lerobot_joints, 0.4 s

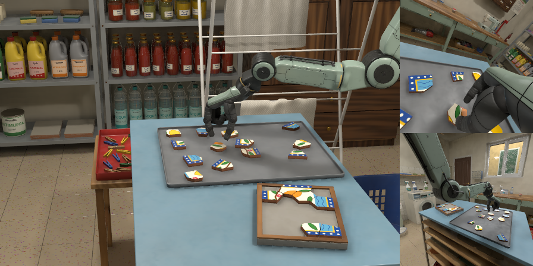R joints -21 17 80 -13 -61 30, 670 206 58, 1 9 -100, 100 -9 0, 18, tips 19 30 149, 20 82 150, 8 52 90, -14 48 80. Torso joints 798. Base. Camera 53 1732 758, 38 -84 -39, -91 -41 1
{"j1.pos": -20.8, "j2.pos": 16.9, "j3.pos": 79.6, "j4.pos": -12.9, "j5.pos": -61.4, "j6.pos": 30.5, "grip.pos": 16, "thumb_x.pos": 19.2, "thumb_y.pos": 29.9, "thumb_z.pos": 148.9, "index_x.pos": 19.9, "index_y.pos": 82.3, "index_z.pos": 150.2, "middle_x.pos": 8.4, "middle_y.pos": 52.4, "middle_z.pos": 89.6, "ring_x.pos": -13.7, "ring_y.pos": 48.3, "ring_z.pos": 80.0, "t1.pos": 798.2, "forward.pos": 0.0, "left.pos": 0.0, "turn_left.pos": 0.0}

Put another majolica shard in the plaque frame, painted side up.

{"j1.pos": -21.1, "j2.pos": 17.1, "j3.pos": 78.3, "j4.pos": -13.7, "j5.pos": -60.3, "j6.pos": 31.1, "grip.pos": 16, "thumb_x.pos": 19.4, "thumb_y.pos": 30.3, "thumb_z.pos": 148.9, "index_x.pos": 20.3, "index_y.pos": 81.7, "index_z.pos": 150.4, "middle_x.pos": 8.3, "middle_y.pos": 52.6, "middle_z.pos": 89.7, "ring_x.pos": -13.7, "ring_y.pos": 48.3, "ring_z.pos": 80.1, "t1.pos": 798.2, "forward.pos": 0.0, "left.pos": 0.0, "turn_left.pos": 0.0}
